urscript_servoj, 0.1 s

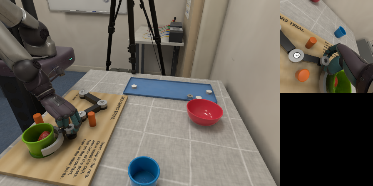R joints 96 47 43 126 7 -8 -66, 335 -286 65, -2 -5 -100, 98 -21 -1, 29, tips 15 24 124, 25 68 125, 6 68 125, -10 43 56, -22 42 51. Torso joints 645. Base. Camera 664 -700 498, -14 84 -52, 98 17 1
servoj([1.6753, 0.8152, 0.7452, 2.1998, 0.1212, -0.1339, -1.1519])
rq_move(177)
set_thumb([0.015, 0.024, 0.124])
set_index([0.025, 0.068, 0.125])
set_middle([0.006, 0.068, 0.125])
set_ring([-0.010, 0.043, 0.056])
set_little([-0.022, 0.042, 0.051])
set_torso([0.645])
set_base([0.000, 0.000, 0.0000])

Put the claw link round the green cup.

servoj([1.6619, 0.8258, 0.7397, 2.2017, 0.2209, -0.1566, -1.2525])
rq_move(216)
set_thumb([0.019, 0.059, 0.111])
set_index([0.022, 0.052, 0.120])
set_middle([0.005, 0.051, 0.118])
set_ring([-0.011, 0.043, 0.055])
set_little([-0.021, 0.041, 0.052])
